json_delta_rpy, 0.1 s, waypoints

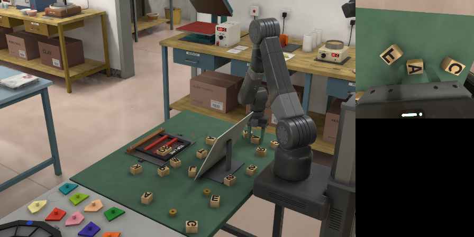R 356 -279 29, 0 -1 -100, -99 -14 0, 54. Base. Camera -433 1418 1024, 54 -72 -43, -81 -59 -2

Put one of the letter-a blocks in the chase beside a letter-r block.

{"arm": {"position": {"x": -0.9, "y": -0.7, "z": -0.1}, "grip": 0.27}, "base": {"forward": -0.6, "left": 0.4, "turn_left": 0.0}}
